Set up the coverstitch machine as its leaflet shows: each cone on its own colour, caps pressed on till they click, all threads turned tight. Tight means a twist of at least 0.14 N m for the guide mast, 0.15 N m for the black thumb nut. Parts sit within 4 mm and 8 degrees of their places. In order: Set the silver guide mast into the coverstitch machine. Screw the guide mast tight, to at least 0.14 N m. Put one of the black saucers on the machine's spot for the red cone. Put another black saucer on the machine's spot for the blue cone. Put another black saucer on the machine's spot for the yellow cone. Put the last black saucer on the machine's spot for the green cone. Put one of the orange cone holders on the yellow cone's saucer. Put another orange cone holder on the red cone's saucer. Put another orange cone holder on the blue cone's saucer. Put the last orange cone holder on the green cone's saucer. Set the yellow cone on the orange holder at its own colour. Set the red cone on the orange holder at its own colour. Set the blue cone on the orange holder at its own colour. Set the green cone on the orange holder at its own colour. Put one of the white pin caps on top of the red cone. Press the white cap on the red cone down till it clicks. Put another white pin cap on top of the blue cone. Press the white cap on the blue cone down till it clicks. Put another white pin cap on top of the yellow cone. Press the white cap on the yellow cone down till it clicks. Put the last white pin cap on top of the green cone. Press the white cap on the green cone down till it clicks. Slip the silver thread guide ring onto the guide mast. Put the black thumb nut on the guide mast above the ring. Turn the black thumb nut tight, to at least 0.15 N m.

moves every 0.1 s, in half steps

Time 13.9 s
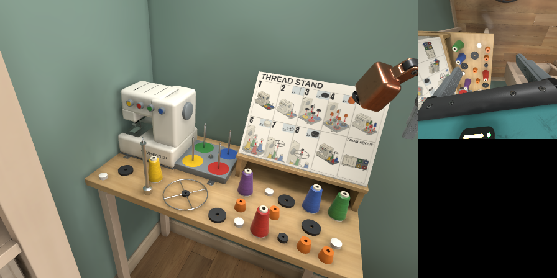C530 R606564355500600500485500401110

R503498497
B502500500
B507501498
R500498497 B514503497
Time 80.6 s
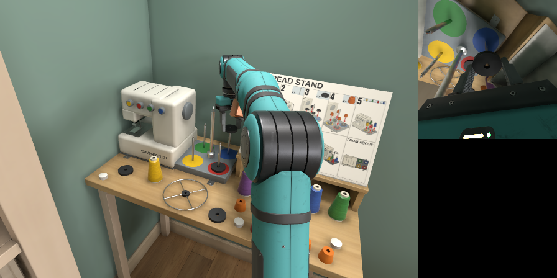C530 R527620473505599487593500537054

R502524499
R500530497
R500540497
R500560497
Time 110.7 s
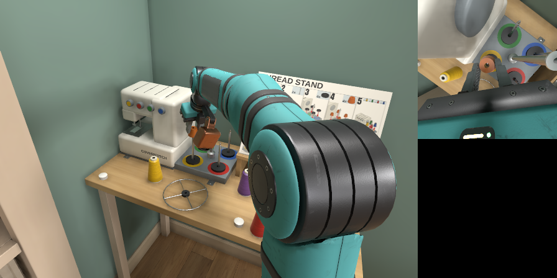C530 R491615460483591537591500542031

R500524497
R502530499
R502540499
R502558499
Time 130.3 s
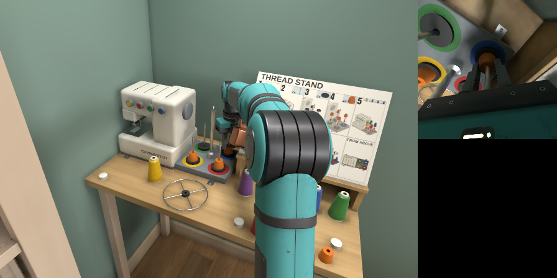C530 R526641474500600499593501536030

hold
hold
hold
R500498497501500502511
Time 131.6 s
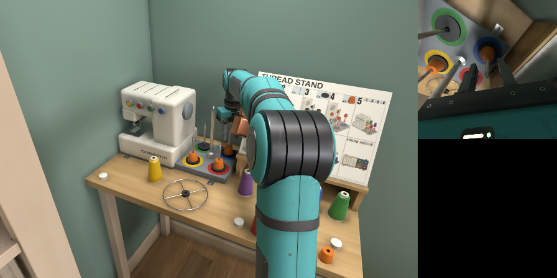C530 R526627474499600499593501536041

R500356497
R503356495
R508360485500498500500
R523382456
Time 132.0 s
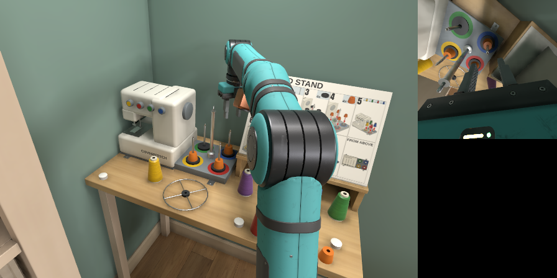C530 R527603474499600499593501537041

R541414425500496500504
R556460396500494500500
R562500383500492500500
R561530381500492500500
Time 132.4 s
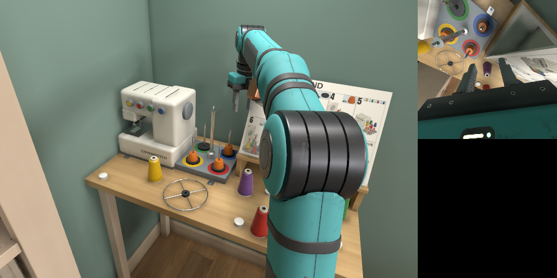C530 R535593459499600499592501540045

R562546383501492502500
R561552384501492502500
R562554383501492502500
R562554383500490503500
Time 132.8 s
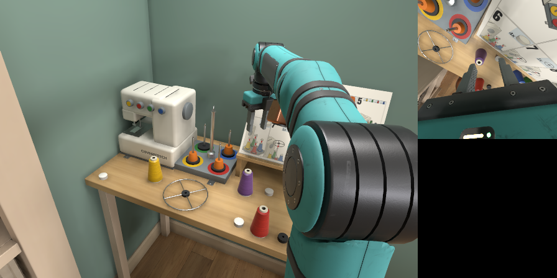C530 R545602439498600500590502544045

R562554383501490504500
R561554384501490504500
R561552384502490506500
R561552384502488506500
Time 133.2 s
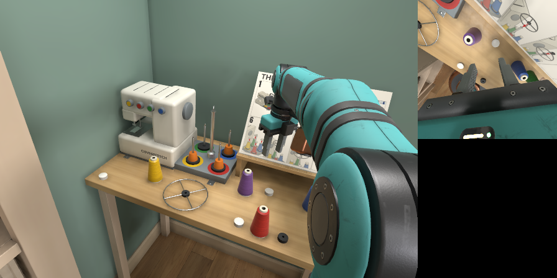C530 R556612420495600501587504550045

R562554385502488506500
R561554384502488506500
R562554385501490507500
R561554384501490507500
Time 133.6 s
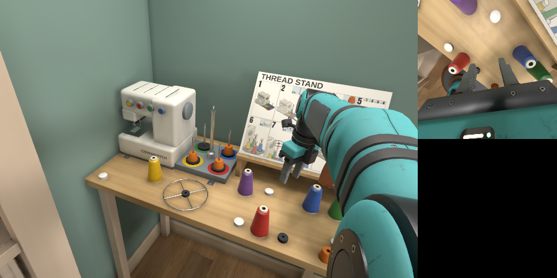C530 R566622400490600502583507556045

R559554385501492507500
R559554385502492506500
R561552384502492506500
R562554385501492507500
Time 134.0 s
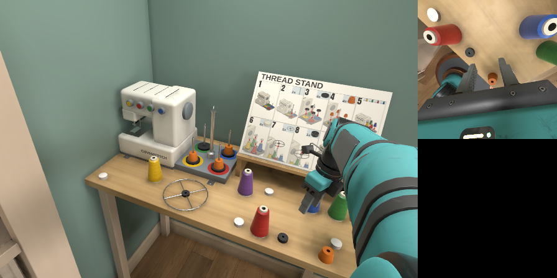C530 R576632381486599503579509560045

R559556388501494507500
R548558408500496506500
R536558432500496503500
R521542463
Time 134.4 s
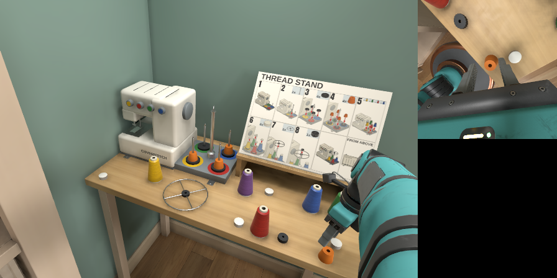C530 R585642364481598504577512563045

hold
R503504495
hold
hold
hold
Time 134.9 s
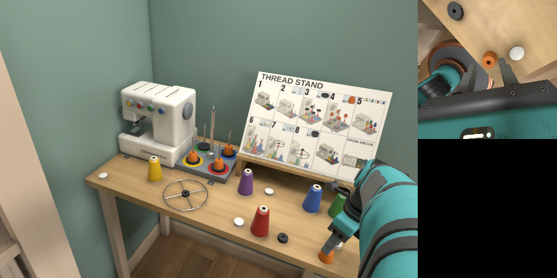C530 R586645362482598503576512563045

R502512499
R502526499
R502534499
R500532497
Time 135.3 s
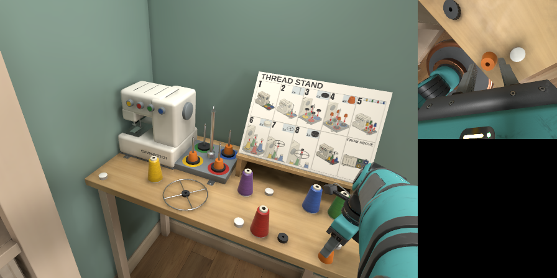C530 R586648363482598503576512563045

R500520497
hold
hold
hold
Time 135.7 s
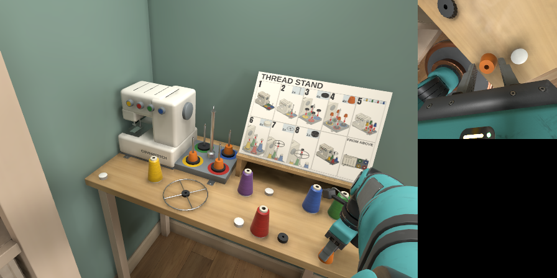C530 R586651362482598503577512563045

R500498500500500500480
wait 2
R500498497
hold
R500498497500500500495
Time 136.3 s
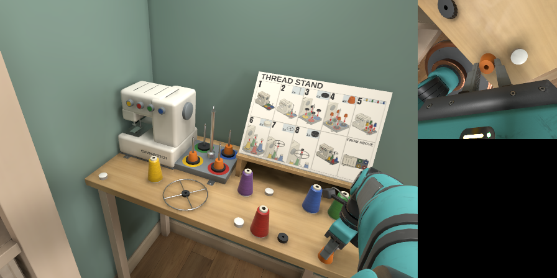C530 R586651363482598503576512563029

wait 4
R502500499
hold
hold
R499482498
R498460504
R491434523
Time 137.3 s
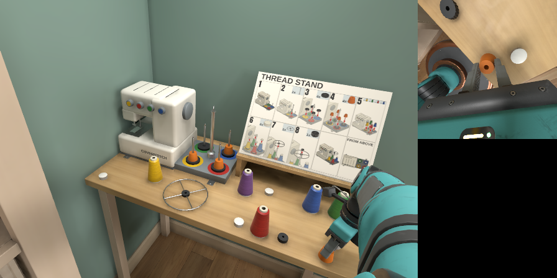C530 R586649363482598503577512563029

R485418550
R474422580
R467432603501498502500
R462444615
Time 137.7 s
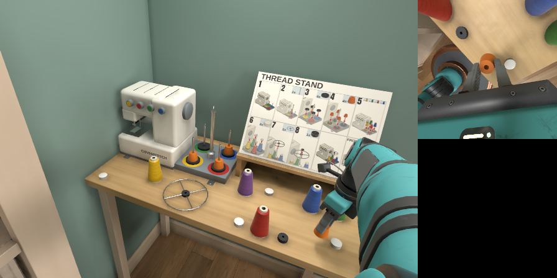C530 R582636374482598502577512563029

R462446618501496502500
R459448618
R459448618
R456446617501498502500
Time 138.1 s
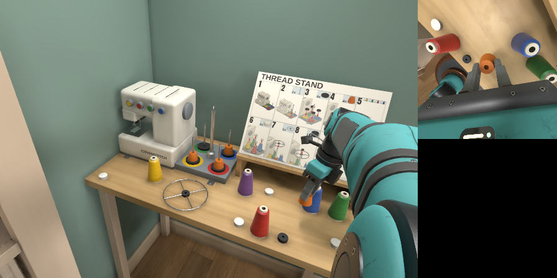C530 R575627395482598502575512565029

R456446617501496502500
R454446614
R451448614503496500500
R448448611
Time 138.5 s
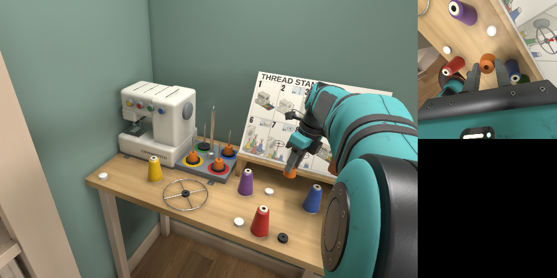C530 R568618415482598502574512566029

R444446609501496502500
R439446606501496502500
R432446601501496502500
R425448597501496502500
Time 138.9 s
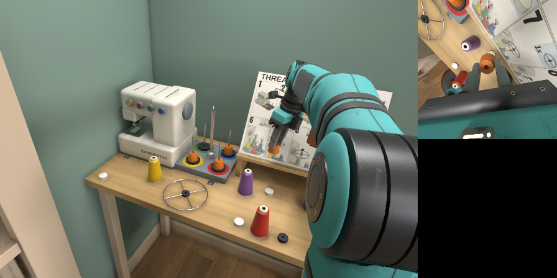C530 R557609434482598501573512568029

R421446595
R417448590501496502500
R413448589
R409450584501496502500
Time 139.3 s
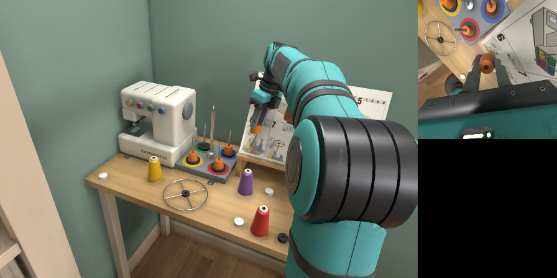C530 R543601450482598501571512569029

R406454584
R403458584501496502500
R402462582
R399466582
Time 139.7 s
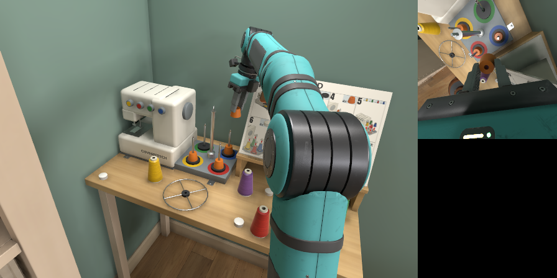C530 R526593465482598501570512571029

R399476579501498502500
R402502577501498502500
R408534571
R428574557501498502500
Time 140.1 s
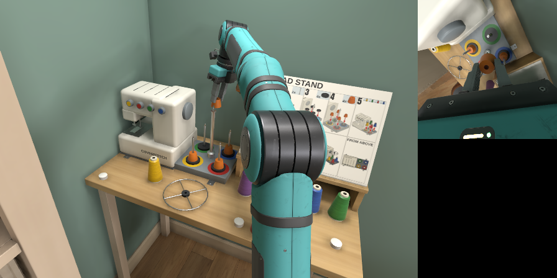C530 R509593479482598501569512571029

R448598540
R469602522
R482584510
R493554504
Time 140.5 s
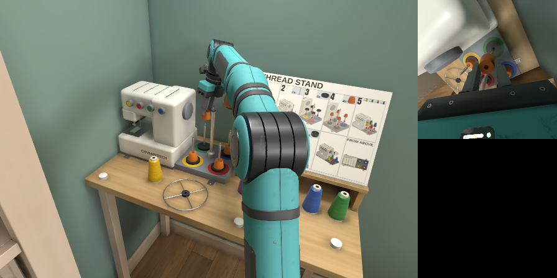C530 R502610485482598501569512572029

hold
hold
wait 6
R503498497
R503502497500500497500
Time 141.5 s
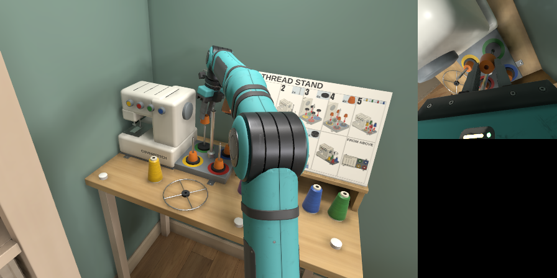C530 R501613485482598501569512572029

R503510497
R503518497
R503524497
R502526499
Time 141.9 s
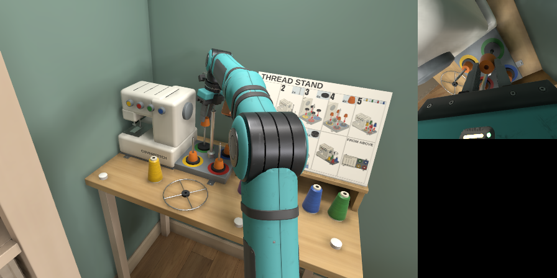C530 R502616485483598501569511572029

R500538497
R500554497
R500578497
R502592499
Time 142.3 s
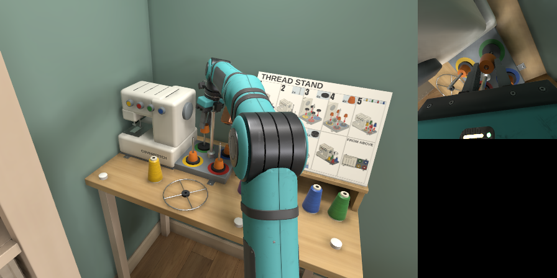C530 R502625485483598501569511572029

R502590499
R502576496
R502546496
hold
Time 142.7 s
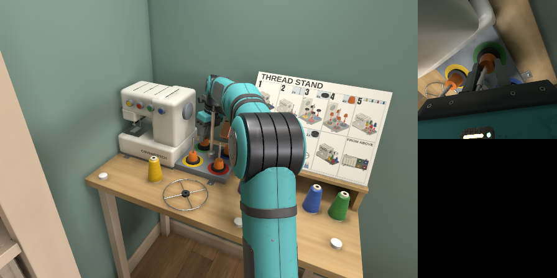C530 R502640485483598501569511572029

hold
hold
R500496497500500500512
hold
